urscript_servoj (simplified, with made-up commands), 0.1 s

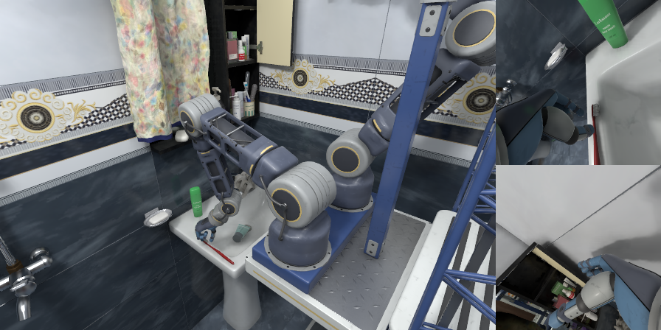R joints -4 -39 -29 97 2 38 82, 446 -339 1690, 93 36 -1, 34 -90 -25, 81, tips 13 -10 103, 18 89 104, 3 90 105, -11 90 102. L joints -2 67 12 125 41 -53 -1, 606 109 836, 0 0 -100, -84 -55 0, 11, tips 13 -23 104, 13 -56 106, 5 -37 62, -9 -34 55. Torso joints 693. Camera -48 578 1572, 60 -65 -47, -75 -67 -2
right: servoj([-0.0694, -0.6819, -0.5060, 1.6991, 0.0306, 0.6666, 1.4275])
right: rq_move(0)
right: set_thumb([0.013, -0.010, 0.103])
right: set_index([0.018, 0.089, 0.104])
right: set_middle([0.003, 0.090, 0.105])
right: set_ring([-0.011, 0.090, 0.102])
left: servoj([-0.0309, 1.1723, 0.2034, 2.1848, 0.7223, -0.9260, -0.0128])
left: rq_move(221)
left: set_thumb([0.013, -0.023, 0.104])
left: set_index([0.013, -0.056, 0.106])
left: set_middle([0.005, -0.037, 0.062])
left: set_ring([-0.009, -0.034, 0.055])
set_torso([0.693])

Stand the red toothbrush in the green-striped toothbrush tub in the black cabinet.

left: servoj([0.0291, 1.1713, 0.1381, 2.2394, 0.2875, -0.9432, -0.0788])
left: set_thumb([0.012, -0.022, 0.105])
left: set_index([0.013, -0.056, 0.105])
